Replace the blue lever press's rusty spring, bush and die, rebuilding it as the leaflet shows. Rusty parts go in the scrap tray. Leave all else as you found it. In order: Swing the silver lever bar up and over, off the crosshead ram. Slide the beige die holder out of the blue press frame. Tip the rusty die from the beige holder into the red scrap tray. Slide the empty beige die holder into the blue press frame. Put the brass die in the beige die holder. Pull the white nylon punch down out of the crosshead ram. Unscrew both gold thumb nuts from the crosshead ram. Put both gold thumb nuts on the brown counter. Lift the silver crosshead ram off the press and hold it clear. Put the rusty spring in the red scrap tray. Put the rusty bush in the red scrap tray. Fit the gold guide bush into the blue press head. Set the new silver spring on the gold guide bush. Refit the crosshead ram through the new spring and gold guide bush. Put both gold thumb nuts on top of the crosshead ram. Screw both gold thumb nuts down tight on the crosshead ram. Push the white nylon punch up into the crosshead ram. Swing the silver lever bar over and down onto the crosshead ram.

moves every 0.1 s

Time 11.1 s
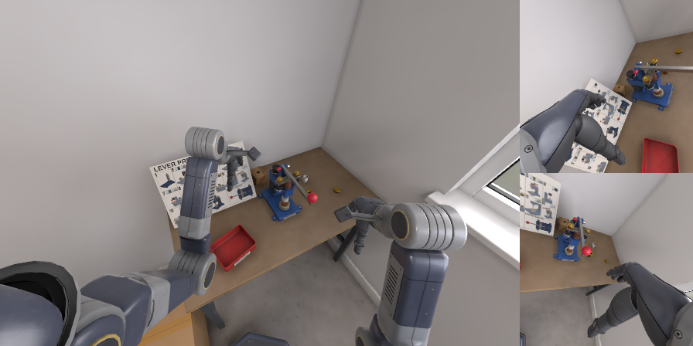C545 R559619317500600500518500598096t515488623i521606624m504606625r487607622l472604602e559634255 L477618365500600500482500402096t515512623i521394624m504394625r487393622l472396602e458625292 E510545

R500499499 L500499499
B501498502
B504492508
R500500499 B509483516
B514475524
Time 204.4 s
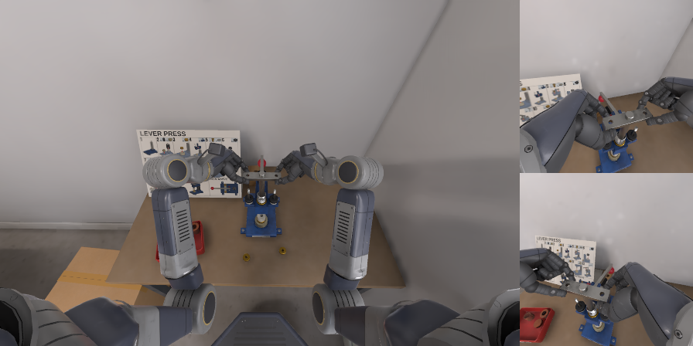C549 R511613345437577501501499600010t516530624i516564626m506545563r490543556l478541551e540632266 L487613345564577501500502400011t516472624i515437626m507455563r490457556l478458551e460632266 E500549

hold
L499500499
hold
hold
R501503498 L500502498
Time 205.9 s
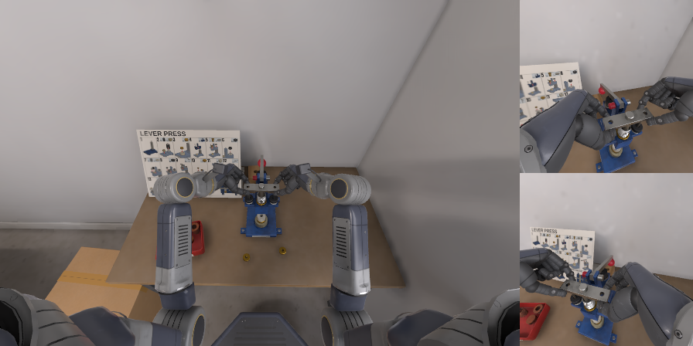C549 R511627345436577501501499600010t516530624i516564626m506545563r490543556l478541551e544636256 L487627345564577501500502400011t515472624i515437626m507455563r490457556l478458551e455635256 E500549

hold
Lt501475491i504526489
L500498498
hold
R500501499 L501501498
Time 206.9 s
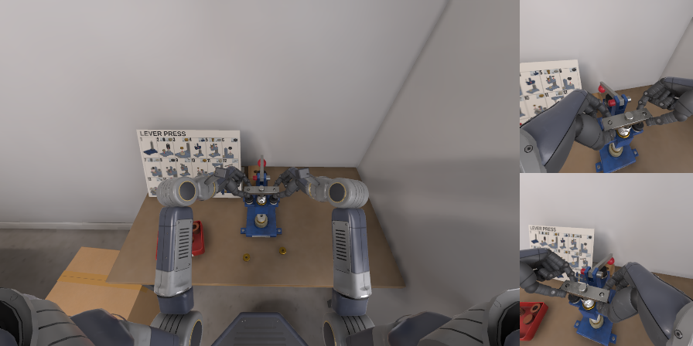C549 R511631345437577502501499600011t516528624i516563625m506545563r490543556l478541551e544636253 L487630345564577502500502400011t514472624i519437626m507455563r490457556l478458551e454636254 E500549

R501509498 L498509499
R501508498 L499508499
R500507499 L500507498t505474491i496527488
R500506499 L501506498
R500503499 L500503499
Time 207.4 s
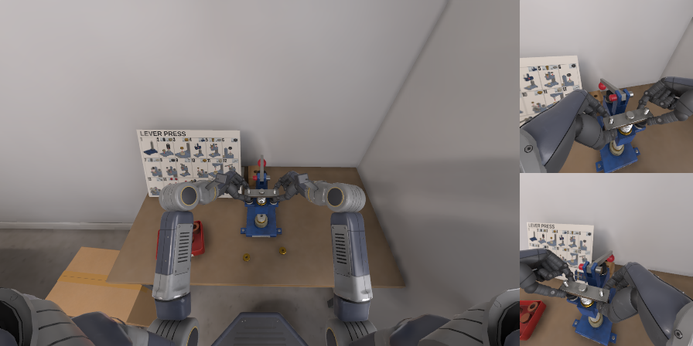C549 R511634345436577502501498600011t516529624i516563625m506545563r490543556l478541551e545636251 L487634345564577502500503400011t517472624i515438625m507455563r490457556l478458551e453636251 E500549

Lt506474491i504523491
hold
hold
R500500498 L500499499
R500498498 L500497499t503474491
hold
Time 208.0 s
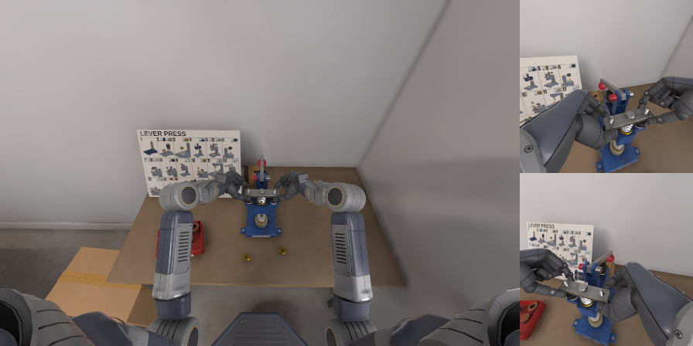C549 R511634345437577502501499600011t516529624i516564626m506545563r490543556l478541551e545636251 L487634345564577502499503400011t518472624i515438625m507455563r490457556l478458551e453636251 E500549

L500498499500499500500
R500498498
hold
R500499499t502519494i502482493 Lt503480494i503518494
Rt501507498i501494498 Lt501493498i501506498
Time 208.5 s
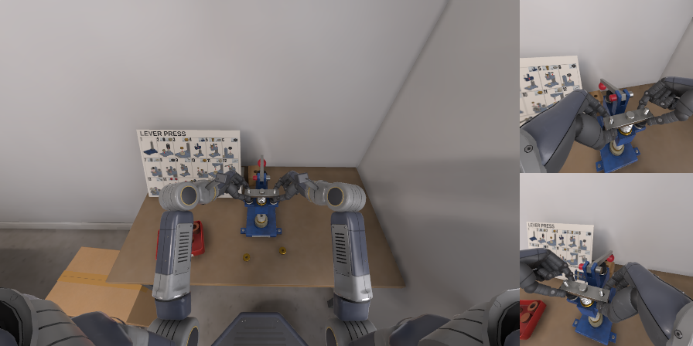C549 R511634345437577502501499600011t516529624i516564626m506545563r490543556l478541551e545636251 L487634345564577502500503400011t517472624i515437626m507455563r490457556l478458551e453636251 E500549

Rt500499500i500501500 Lt500501500i500499500
Rt500498500i500502500 L500499499t500502500i500498500
R500499499t500497500i500502500 Lt501503500i500497500
Rt500496500i500503500 Lt501504500i500497500
Rt500492500i500508500m500499505r500500503l500500503 Lt499508500i500491500m500502503r500502504l501502502
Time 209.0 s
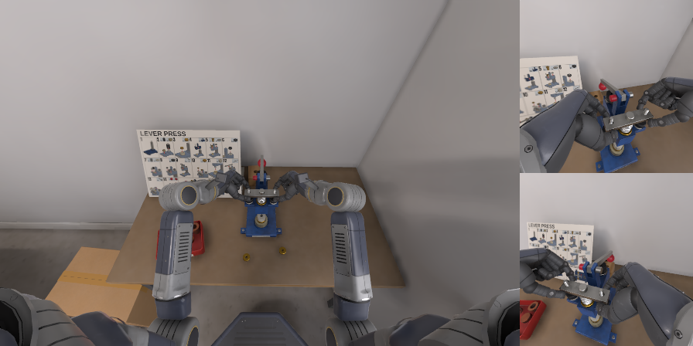C549 R511634345437577502501499600016t515525624i516568626m506545563r490543556l478541551e545636251 L487634345564577502500503400017t518476624i515433626m507455563r490457556l478458551e453636251 E500549

Rt500494500m500498507r500499504l500499503 Lt498505500m499501506r500501503l500501503
Rm500498507r500498507l501498506 Lr500502507l500502505
Rm500500506r500499504l500499504 Lm500500506r500501504
Rm500500504r500501503l500500503 Lt499500500m500500506
Rm500500503r500500502l500500502 Lm500501505r500500502l501500502
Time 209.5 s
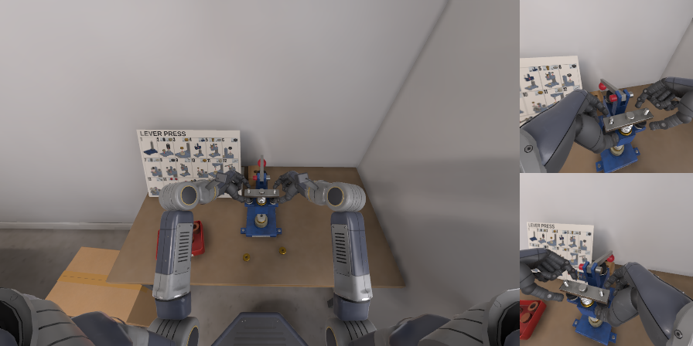C549 R511634345437577502501499600025t515519624i516575626m506544572r490541563l478540557e545636251 L487634345564577502500503400025t516481624i515426626m506456571r490460562l478461556e453636251 E500549

Rr500500502 Lm500500503
Lr500500502l500500502
Rr500499501l500500501 Lr500500502l500500502
Rr500499501 Lr500500502
R501498499r500499501 L499498499
R506492499 L494493499
R512488497 L488489497
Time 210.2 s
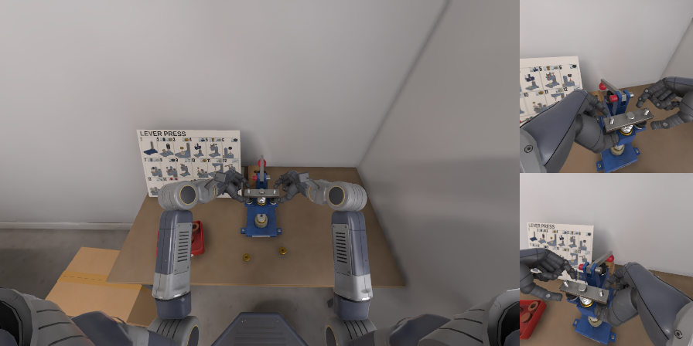C549 R512633345437577502501499600025t515519624i516575626m506543574r490540566l478540559e545636252 L486633345564577502500502400025t515481624i515425626m506456574r490460566l478461560e453636252 E500549

R518501489 L480497490
R521519481500501500500 L475511482500499500500
R520533475500502500500 L474524476
R516540474500502500500 L476532474500499500500
R513543474500502500500 L480537473499498500500
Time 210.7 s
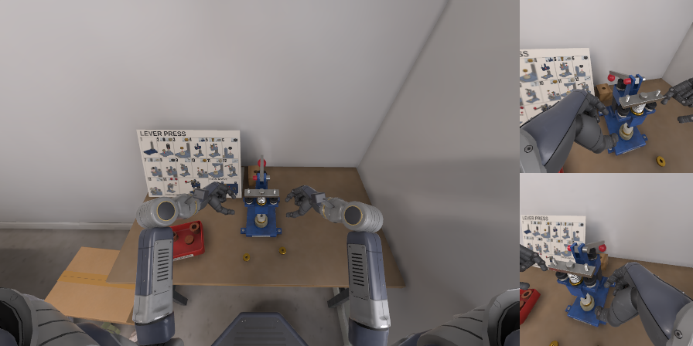C549 R522644336437577503503499600025t515519624i516575626m506543574r490540566l478540559e550637237 L474640336564577503502502400025t515481624i515425626m506456574r490460566l478461560e446637239 E500549

R511544475499503501500 L484539473499498500500
R507545475 L492540473
R504545474500502500500 L499540472499498500500e475486458
R502544474500503500500 L506539471
R500541475e514488473 L512538472500498500500
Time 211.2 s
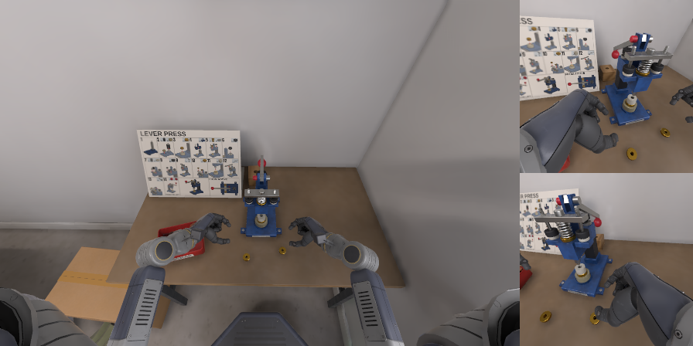C549 R526666324436577505507500600025t515519624i516575626m506543574r490540566l478540559e557631216 L470660323563577503505501400025t515481624i515425626m506456574r490460566l478461560e434631216 E500549

R500533480500502500500 L516537473500498499500
R500523486 L517535475
R500511493 L514527481500499500500
R500503497 L510518487
L505509493
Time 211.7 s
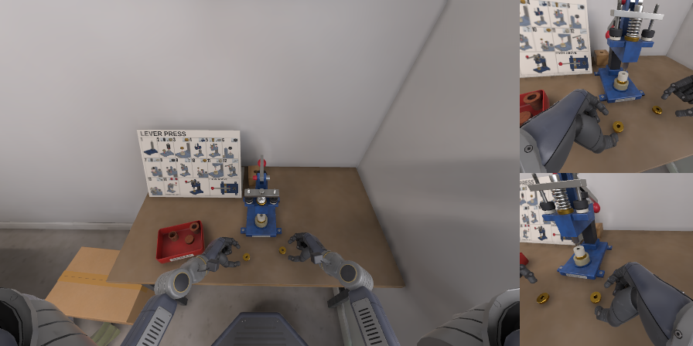C549 R526679316436577507510500600025t515519624i516575626m506543574r490540566l478540559e561628210 L478678311564577505507500400025t515481624i515425626m506456574r490460566l478461560e429626207 E500549

R500500500
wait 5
R500499500 L500500500
hold
R500500500
hold
hold
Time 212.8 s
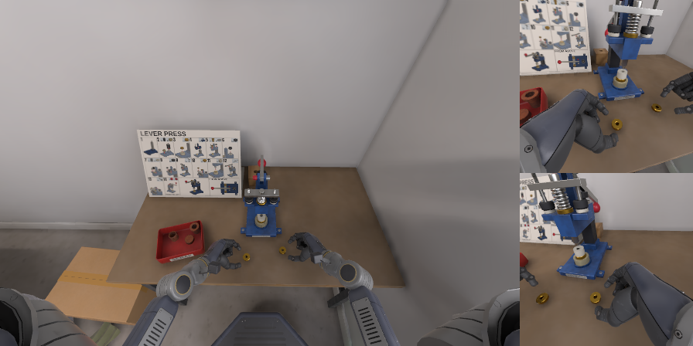C549 R526679317436577506510500600025t515519624i516575626m506543574r490540566l478540559e561628211 L478679310564577505507500400025t515481624i515425626m506456574r490460566l478461560e428626207 E500549

R496504501 L504504502500499500500i500502500
R492509503t500506500i500493499 L508508503t500495499i500507499m500500499
R490512503t500502501i500498500 L510511504t500498500i500501500m499500500
R490512502t500509499i500491498m500500499r500500499 L510512503
R490511501t499498500i499502500m500500501r500500501 L509512501499500500500m500500501
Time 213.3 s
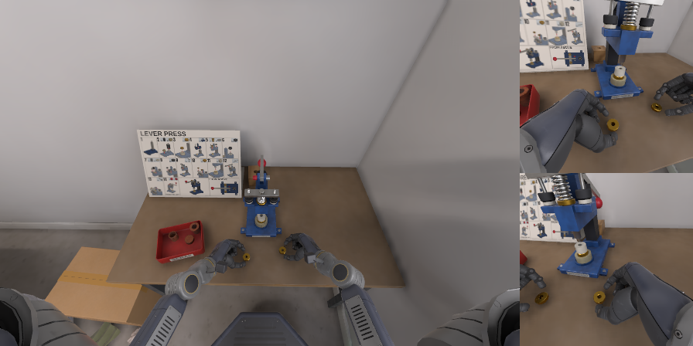C549 R522684318436577506510500600018t515523624i516570625m506543574r490540566l478540559e560630213 L482684312564577505508500400022t515479624i515428626m506456574r490460566l478461560e430627210 E500549

R492509500 L508509500
R496505500t500495501r500500501 L504505499
hold
Rt500499500
hold
Rt499505500i500496500 Lt500496500i500505500
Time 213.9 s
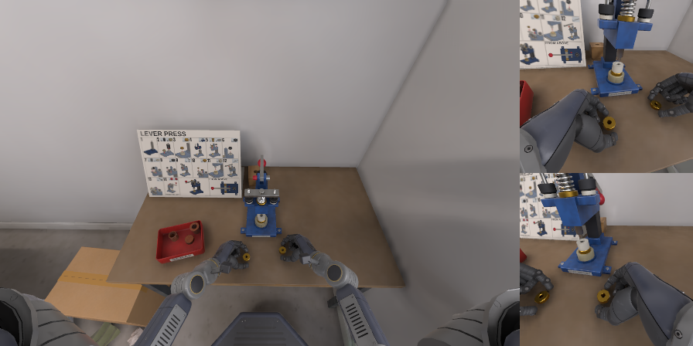C549 R520686318436577506510500600022t515521624i515573625m506543575r490540566l478540559e560630214 L484687312564577505508499400022t515479624i515427626m506456575r490460566l478461560e431628211 E500549

Rt499511500i500489500 Lt500491500i500509500
Rt500505499i501496499m500500499r500500499 Lt500495499i500506499m500500499r500500499l500500499
Rt500510498i501492498m500500497r500500497l501500498 Lt500498500i500504499m500500499r499500500l501500500
Rt500511497i501490497 Lt500499500
R500499499500500501500t500506499i500494499m500500497r500500497l501500497 Lt500496499i500505499
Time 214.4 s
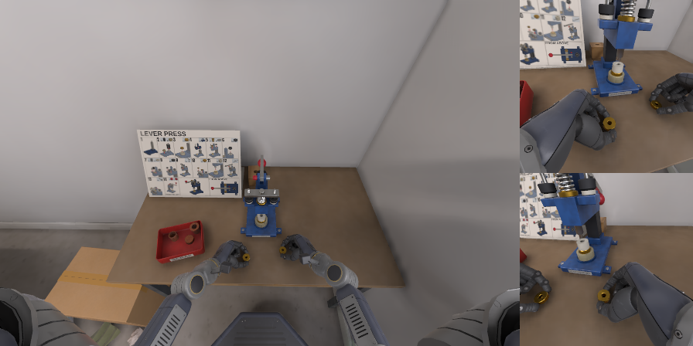C549 R520686318436577506510500600010t515529624i515565625m506543572r490540564l479540557e560630214 L484686312564577505508499400013t515474624i515434625m506456574r490460566l479461559e431628211 E500549

Rt500504500i500496500m500500497r500500497 Lt500491498i501510498m500500497r500500497l500500498
Rt501504499m500500497r500500497l500500498 Lt501488497i502513497
R500500500m500500497r500500497l500500498 Lm500500497l501500497
Rt501506499i501494499m500500497r500501498l500501498 Lt501488497m500500497r500500497
Lt501487497m500500497l501499498
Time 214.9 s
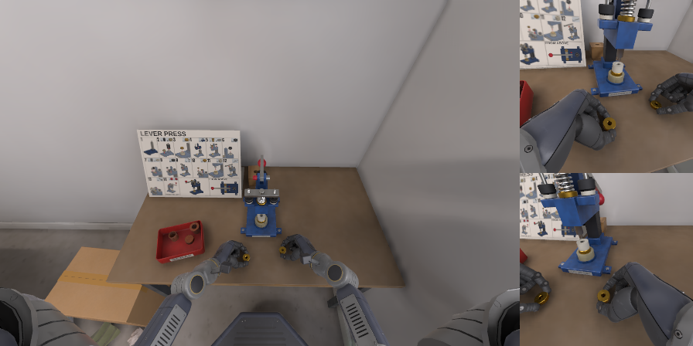C549 R520686318436576506510500600011t516529624i515565625m506543567r490540560l479540554e560630214 L484686312564577505508499400011t515473624i516437625m506456569r490460562l479460556e431628211 E500549

Lm500500497r500500497l500500498
Rt500506499m500501499r499501499 Lm500500497r500499497l500500498
hold
R500498499 L500498500t501488497i501512496m500500497r500499497l500499498
R500490499 L500489500
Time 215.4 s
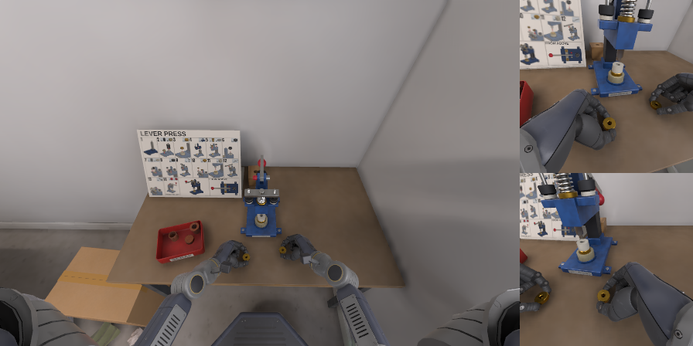C549 R520686318436576506510500600011t515529625i515566625m506544566r490541559l479541554e560630214 L484686312564577505508499400011t515472624i516436625m507456565r490459558l478460553e431628211 E500549

R499478500 L500477500
R499464502 L501463502m500499498r500499499l500499498
R498453505 L501452507
R497448509i501494498 L501447512
R496447512t501508498i501492498r500501499l500500499 L502447515r500499499
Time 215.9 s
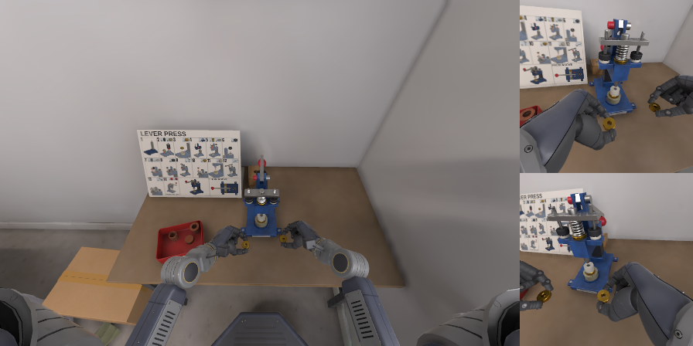C549 R518663321436576506510500600011t515529625i515565625m506544566r490541559l478541554e558630214 L485663316564577505508500400011t515472624i515437625m507455563r490458556l478458551e434629211 E500549

R495448514t501509498i501491498m500500498r500501498 L502447517
R495448514t501511497i501490497l500501498 L501447517
R495448513t501512497i501489497m500501498r500501498 L501447516
R495448513t502513496i502488496 L502447517
R495449515r500501499 L502449520
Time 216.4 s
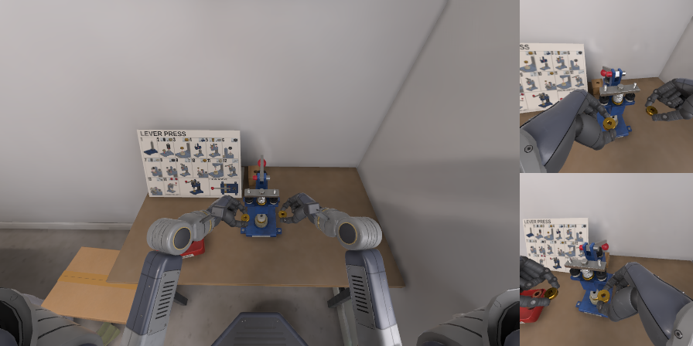C549 R516635329436576507510500599011t516529624i515565625m507545563r490543556l478542551e553636229 L486634326564577505508500400011t515472624i515437625m507455562r490457556l478458551e441635228 E500549

R494452519m500500499 L503454525
R490464530t501512497 L504467536500500500500
R486478538 L504482544
R488495531t500510497i501490497 L503497535
R493506517t501509498i501491498l500500499 L502507520
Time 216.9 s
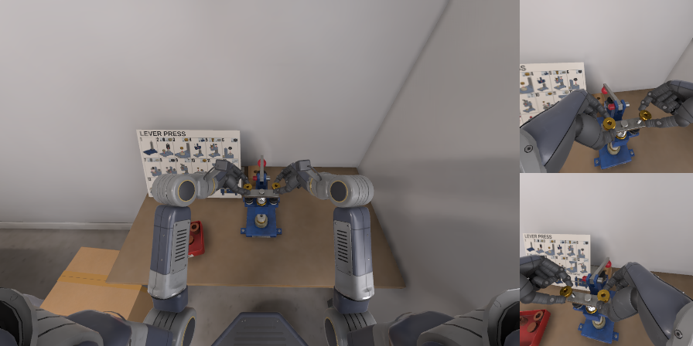C549 R511623344436576506510501600011t516529624i515565625m507545563r490543556l478542551e546636255 L487623344564577504508499400011t515472624i515437625m507455562r490457556l478458551e450636255 E500549

R497507505t500511497i501490498 L501506506
Rt500509498i501491498
Rt501505499i501495499m500500501l501500500 L500500498
Rt501505499m500500502r500500501l501499501
Rm500499502r500499502l501499502
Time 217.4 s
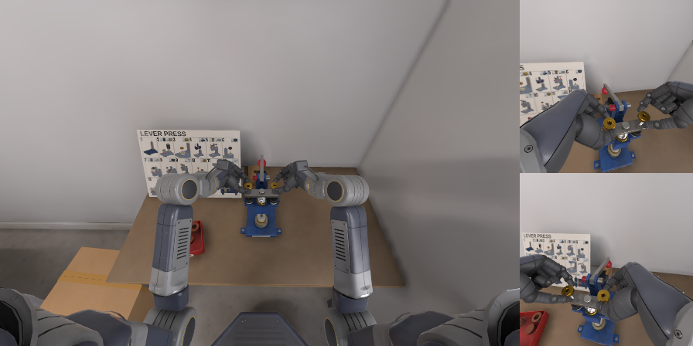C549 R510624345436576506510500600011t516529624i515566625m507545564r490543557l478541551e546636256 L487624345564577505508499400011t515472624i515437625m507455562r490457556l478458551e450636257 E500549

Rm500499502
hold
hold
R500499498 L500499498
R500499498 L500499498
R500499498
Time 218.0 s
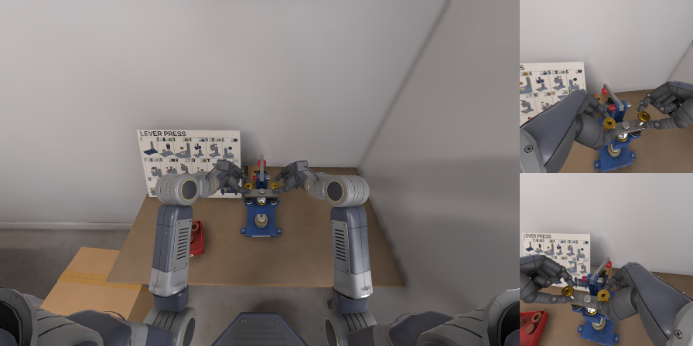C549 R510624345436576506510500600011t516529624i515566625m507544565r490542558l478541552e546636256 L487624345564577505508500400011t515472624i515437625m507455562r490457556l478458551e450636256 E500549

hold
hold
R501500498499500498500 L500502499
R501501498497500496500 L500504500
R500502499 L500504500
R500503499 L500503500
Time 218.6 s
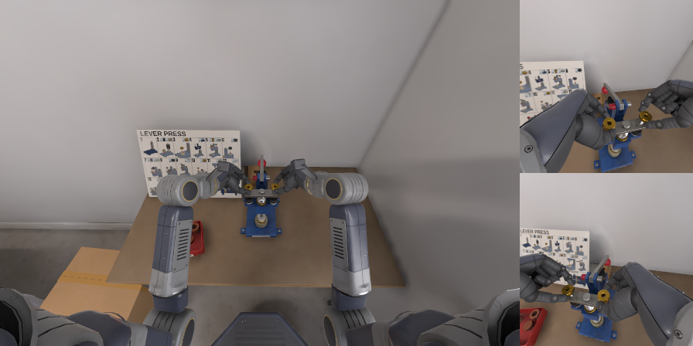C549 R510625345438578504510502599011t516529624i515566625m507544565r490542558l478541552e545636257 L487626345564577505508499400011t515472624i515437625m507455562r490457556l478458551e450636256 E500549

R500503499 L500502499
R500502499
hold
R500500499
hold
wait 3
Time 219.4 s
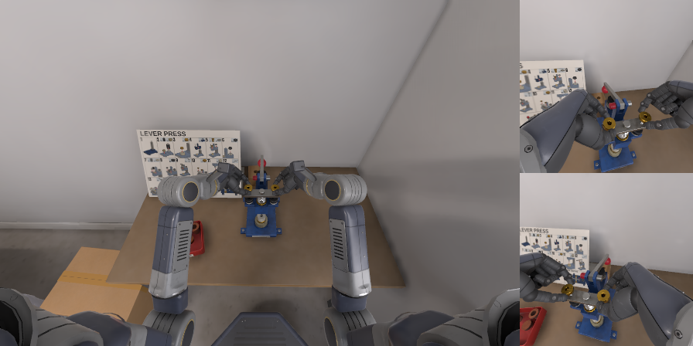C549 R510626345438579504510502599011t516529624i515566625m507544565r490542558l478541552e545636256 L487627345564577505508499400011t515472624i515437625m507455562r490457556l478458551e449636255 E500549

R500502498 L500501499500500499500
R500504499 L500503499499500499500
R500504499501500500500 L500504500498500499500
R500503499 L500504500498500499500
R500502499
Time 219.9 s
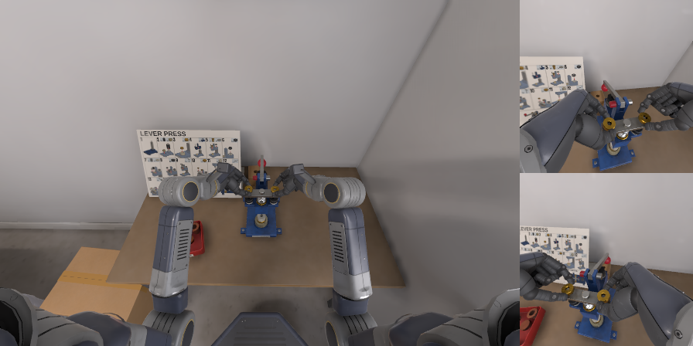C549 R510628345438579505510502600011t516529624i515566625m507544565r490542558l478541552e546636254 L488628345565576503508497400011t515472624i515437625m507455562r490457556l478458551e449636255 E500549

hold
hold
L500500499
hold
R501500500 L500501500
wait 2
R500500500t500505499i500496499m500500501l500500501 Lt501491498i501508498
Rt500502500i500499500m500500501l500500501 Lt500497499i500503499
Rt500499500i500501500m500500499l500500499 Lt500501500i500499500
Rt500498500i500503500m500500499l500500499 Lt500502500i500498500
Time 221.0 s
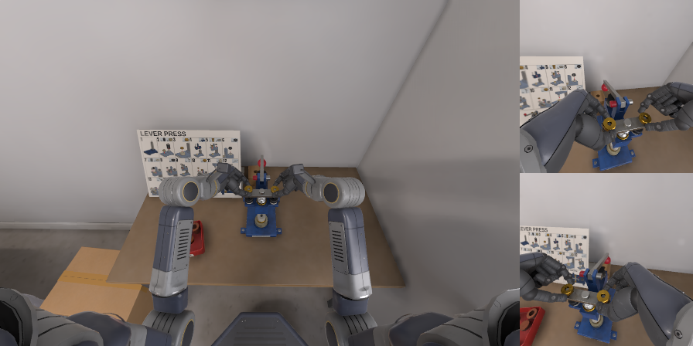C549 R510629345438579505510502600013t516527625i515566625m507544566r490542558l478541553e546636255 L487629346565576503508497400013t515474624i515437625m507455562r490457556l478458551e449636255 E500549

Rt500497500i500504500 Lt500503500i500497500
Rt500496500i500505500 Lt500504500i500496500
Rt500489499i500511500m500500504r500500502l500500502 Lt500511500i500487501m500501505r500500503l501501504
Rm500500506r500500504l500499503 Lt500509500m500501506r500501504l500501503
Rm500500506 Li500491500m500500506r500502507l501502506
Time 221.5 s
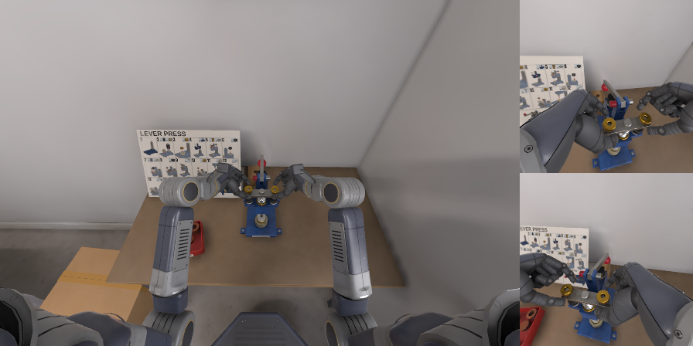C549 R510629345438579505510502600025t516519624i515575625m507544567r490542559l478541553e546636254 L487629346565576503508497400026t515482624i515427626m507456565r490458558l478459553e449636255 E500549

Rm500500505r500500503 Lm500500506r500501504l500501503
Rt500499500l501500502 Lm500500505r500499503l500500503
Rm500500502r500500502 Lm500500504r500500502l500500502
Rt499500500r500500502
Rl500500502 Lr500500502
Rr500499501 Lr500500502l501500501
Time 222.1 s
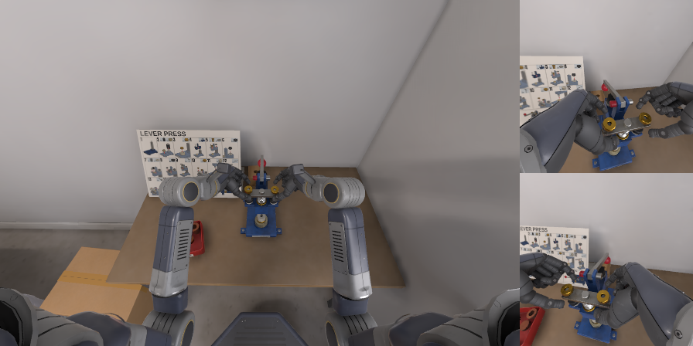C549 R510629345438579505510502600032t515514624i515579625m507544574r490542565l478540558e546636254 L487629346565576503508497400032t515486624i515421625m507456574r490459565l479461559e449636255 E500549

Rr500499501l500500502 Lr500501501
R500498499 L500498499r500501501
R500491499500499500500r500499501 L500491499500501501500
R501485499501498499500l501499501 L499484499501502502500
R502486499503493495500 L498485499503507505500
R502490499504487491500 L497490499504513509500
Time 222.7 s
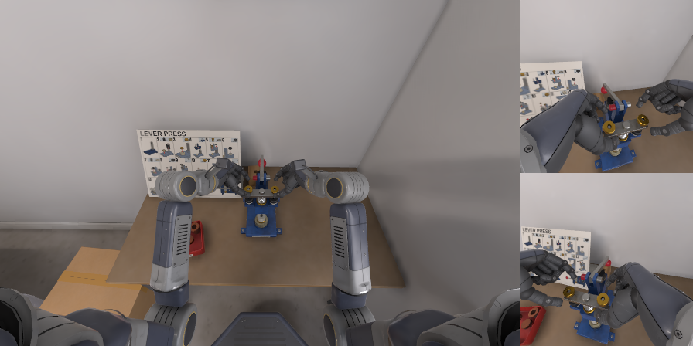C549 R511624345441580503505500600032t515514624i515579625m507544574r490540566l479539560e545635259 L487624346562578501503499400032t515486624i515421625m507456574r490460566l479461559e450635259 E500549

R503494500504485490500 L496495499505515511500
R503497500504485490500 L496497499505515511500
R503498499504485489500 L496498498505515511500
R503498498505485489500 L497498498505515510500
R503498498505485490500 L497498498505515510500
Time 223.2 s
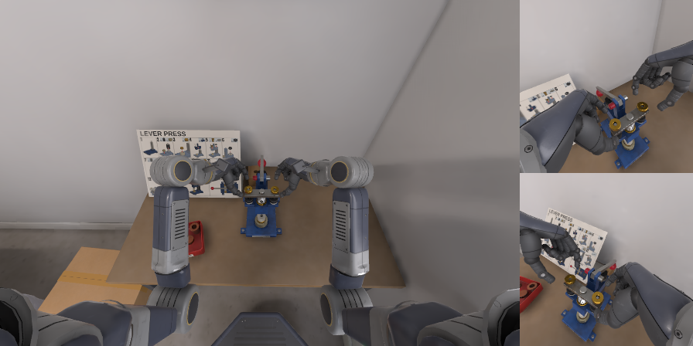C549 R513623345458591496476493597032t515514624i515579625m507544574r490540566l479539560e545633267 L484623345544589494475506403032t515486624i515421625m507456574r490460566l479461559e450633267 E500549

R502499499504485490500 L497498498505515511500
R502499499504485490500 L496499499505515511500
R503498499505485490500 L496499498505515510500
R503498498505485490500 L497498498505515510500
R503498498504485489500 L497498498505515511500
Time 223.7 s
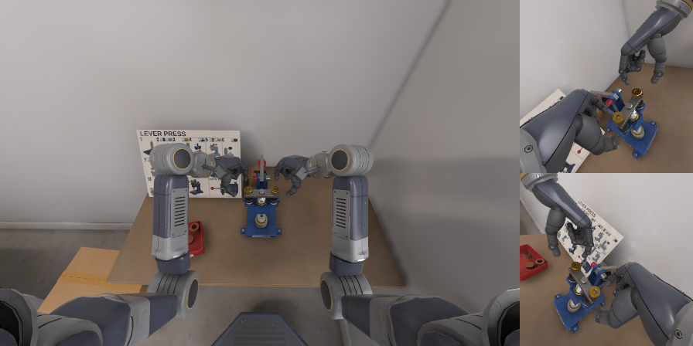C549 R515623344478597495448493585032t515514624i515579625m507544574r490540566l479539560e546630273 L481623344524597493447507415032t515486624i515421625m507456574r490460566l479461559e449630274 E500549

R503499498504485489500 L497499498506515511500
R502500498504485490500 L496500497505515510500
R502502498504485490500 L496502497505515510500
R503506498504487491500 L497505497505514510500
R502512498503492494500 L498511498503509507500
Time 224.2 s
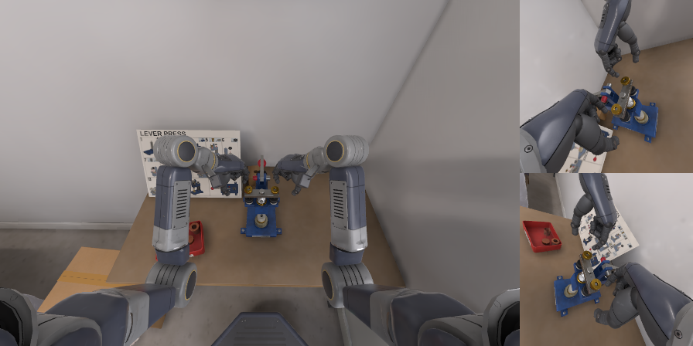C549 R518624344498600499426499567032t515514624i515579625m507544574r490540566l479539560e547628278 L479624344503600499425501434032t515486624i515421625m507456574r490460566l479461559e448628278 E500549

R500515498 L499516499
R500511498500499499500 L500511499
hold
L500500499
hold
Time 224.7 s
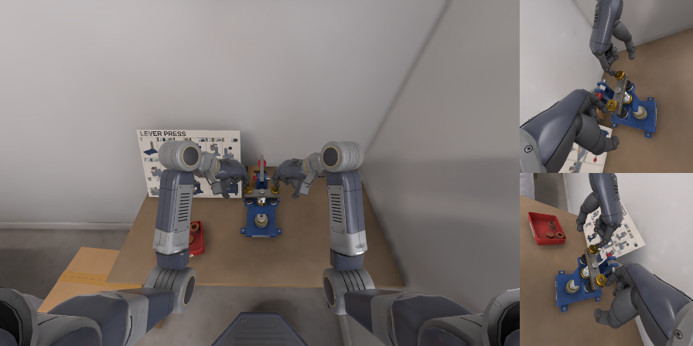C549 R518628344501600500424501565032t515514624i515579625m507544574r490540566l479539560e548630275 L479629344500600499423500436032t515486624i515421625m507456574r490460566l479461559e447630275 E500549

L501499499
R504499495501500501500 L506499499501500500500
R507499490 L512499498
R504499485 L515499493
R498499483 L516499487
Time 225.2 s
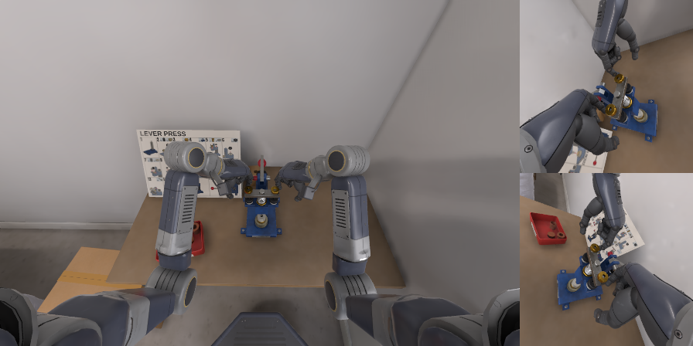C549 R520628341500600501424499565032t515514624i514580625m507544574r490540566l479539560e548631272 L482628343500600501423500436033t515486624i514420625m507456574r490460566l479461559e448630274 E500549

R490499481i501499500 L512499481
R484499482 L505499478500501500500
R479500488i502503501 L496499482i501505500
R480501498i501506501 L489500489
R486501509 L484501499i500501500
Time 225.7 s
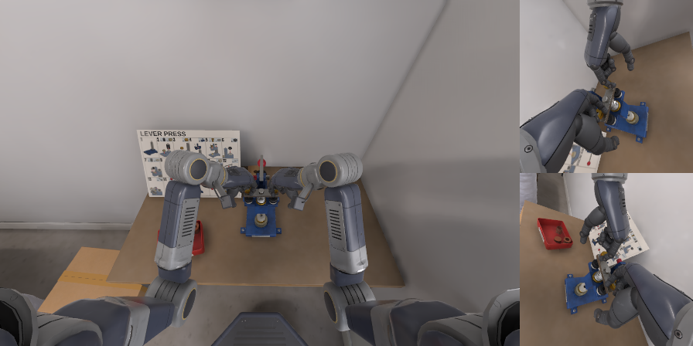C549 R513628336500600501424499565032t515514624i515579626m507544574r490540566l479539560e547632270 L484628336500600501423501436032t515486624i515421625m507456574r490460566l479461559e448632271 E500549

R494500514i500501500 L484501506i500499500
R503500515 L486500512
R510500516 L488500517i498496500
R515500514i498499499 L495501519i497493500e503495512
R519500509i498496499 L503501517i497492500
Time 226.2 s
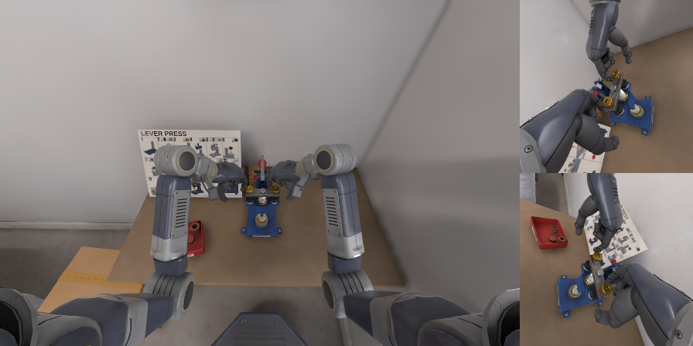C549 R515628343500600500424500565034t515514624i516584626m507544574r490540566l479539560e548630275 L478629342501600500423501437032t515486624i515421625m507456574r490460566l479461559e448630274 E500549

R518499499i498494499 L511499508i499498500
R513498490i499496500 L515498500i501501500
R505499484i500499501 L516498492
R498499482i501501501 L514499487
R491500483 L510500482
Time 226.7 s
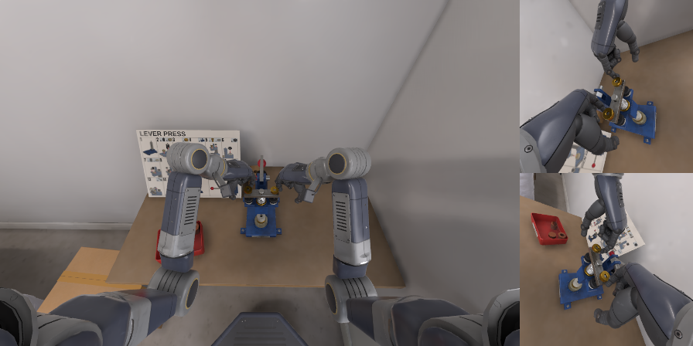C549 R520628340500600501424499566032t515514624i513579625m507544574r490540566l479539560e548632271 L483628343500600501423500436034t515486624i514417625m507456574r490460566l479461559e449630274 E500549

R484500484 L504500480i502505500
R480500489i502504500 L496499483i501506500
R480501498i502507500 L489500489
R486501508i501506500 L485501498i500500501
R494500514i500502500 L484501505i500499500
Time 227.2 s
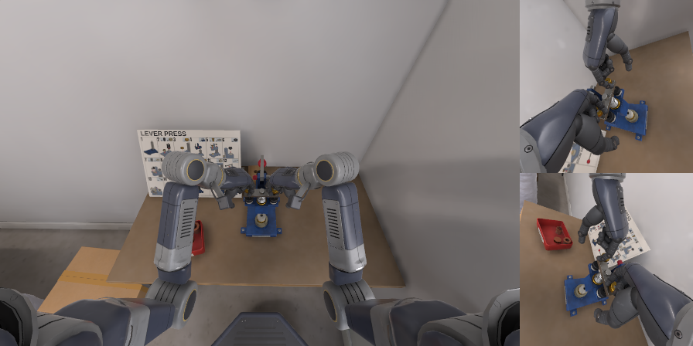C549 R512628337500600501424500565032t515515624i516580625m507544574r490540566l479539560e547632271 L483629336500600500423501437032t515486624i516422625m507456574r490460566l479461559e449632270 E500549

R502500516i499499500e496495511 L485500512i499498500
R509500516 L488500517i497497500
R515500514 L495500519i497493500
R519500509i498496500 L503500517i497492500
R519500499i498494500 L511500509
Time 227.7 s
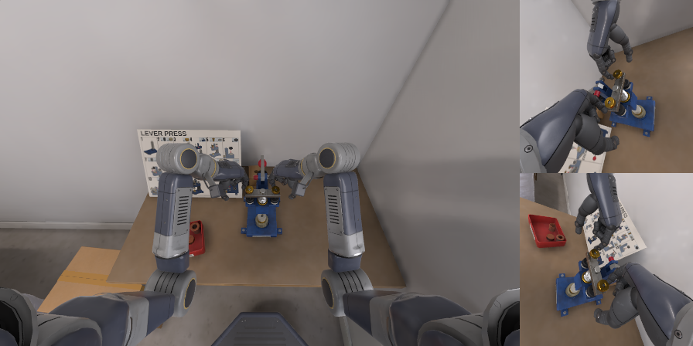C549 R517629344500600500424500565033t515515624i515582625m507544574r490540566l479539560e547630274 L478629343500600500423500437033t515486624i514420625m507456574r490460566l479461559e448630274 E500549

R513499490i499495500 L515498501i501500500
R505498484i500499500 L515498492i501502500
R497499482i501501500 L513499487i501502500
R490500483 L510500483i502504500
R484500484i502503500 L505500480
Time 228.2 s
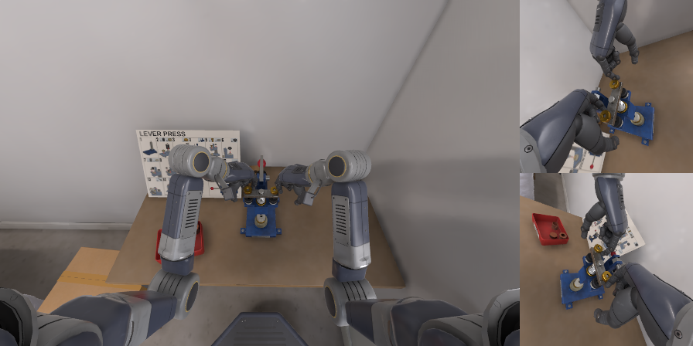C549 R518628337500600501425499566030t515515624i514575625m507544574r490540566l479539560e547632269 L485629340500600500423500436035t515486624i514416625m507456574r490460566l479461559e449631272 E500549

R480500489 L496500483i502507500
R480501498i501508500 L489500489
R486501508 L485500498i499500500
R494500514i500501500 L484500505i499498500
R503500516i499498500 L485500512
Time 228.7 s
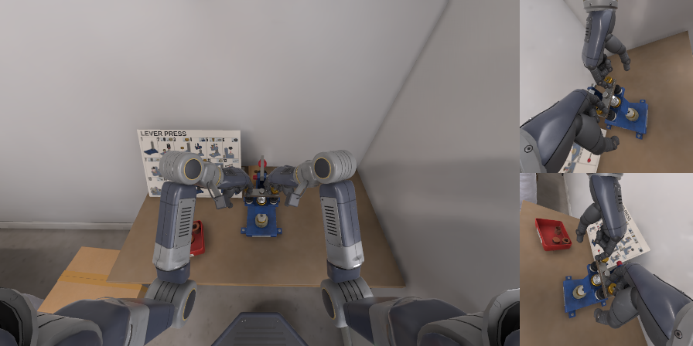C549 R512629338500600500424500565033t515515624i516581625m507544574r490540566l479539560e546631272 L481629336500600500422500437031t515486624i517424625m507456574r490460566l479461559e448632270 E500549

R510500516 L488500517i498496500
R515500513 L495501519i497493500
R519500509i499496500 L503501517i498493500
R518500499i499494500 L511500509
R513499490i500495500 L515498500i501500500
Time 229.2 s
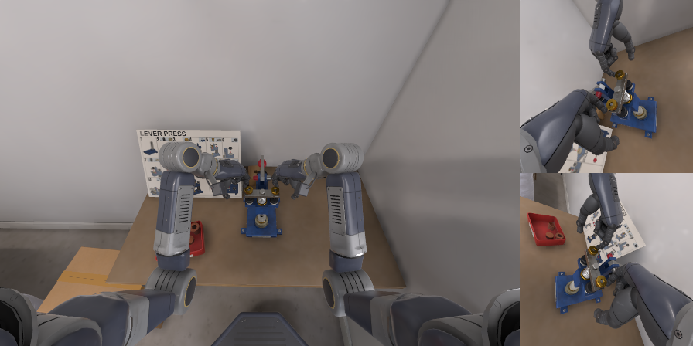C549 R518629343500600500424500565032t515515624i515579625m507544574r490540566l479539560e547630273 L479629344500600500423500437033t515486624i514419625m507456574r490460566l479461559e448630274 E500549

R505498484i500499500 L516498492i501501500
R498499482i501501500 L514499487i501502500
R490500483 L510500482
R483500484 L504500480i502505501
R479501489i502505501 L496500483i501505501
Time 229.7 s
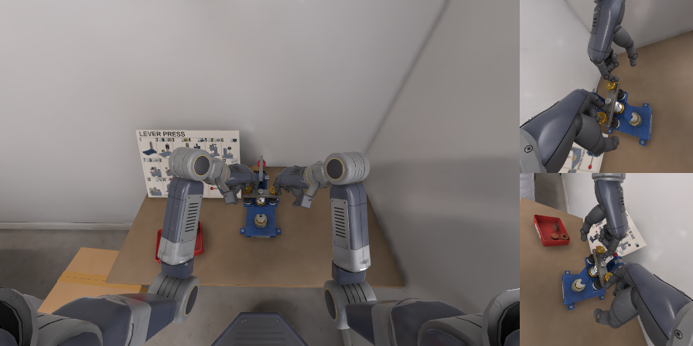C549 R516628336499600501425499566029t515515624i515573625m507544574r490540566l479539560e546632269 L485629338500600501423500436033t515486624i515419625m507456574r490460566l479461559e448631271 E500549

R480501498i501508501 L489500489
R487501508 L485500499i499500500
R494500513i500501500 L484500506
R502500515 L485500512
R509500517i498499500 L488500517i498496499
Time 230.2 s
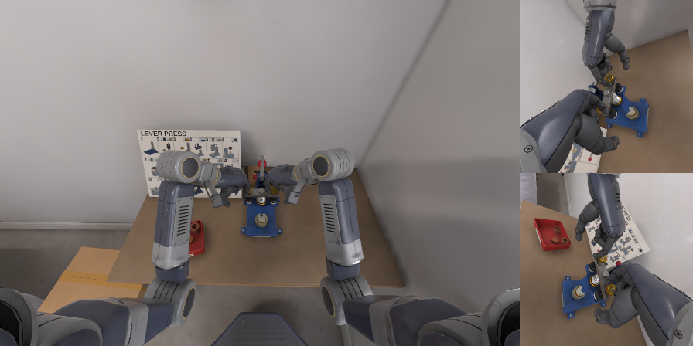C549 R512629340500600500424500565033t515515624i516581626m507544574r490540566l479539560e546631273 L479629338500600500422501437029t515486624i517427626m507456574r490460566l479461559e448632271 E500549

R515500514 L494501519i497493499
R518500510i498496499 L502501517i498492500
R514500503 L504499509i499495500
R506499498i500496499 Li501500500
Ri501500500 Li501502500
